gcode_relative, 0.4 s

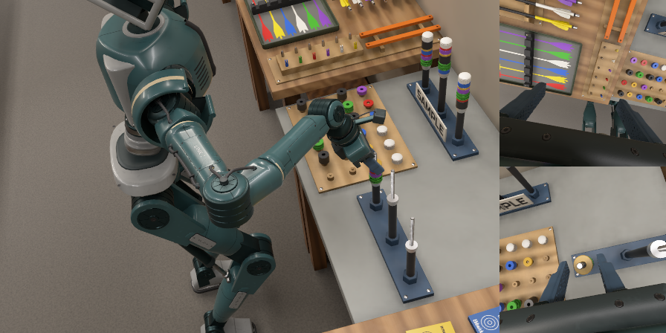R 460 -348 955, 48 1 -88, 0 -100 -1, 44. L 507 303 1176, 0 0 -100, 0 -100 0, 110. Base. Camera 139 -1327 2049, 3 70 -72, 97 -20 -16

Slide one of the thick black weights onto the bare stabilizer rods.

T1 G91 G1 X-33.4 Y9.2 Z1.6
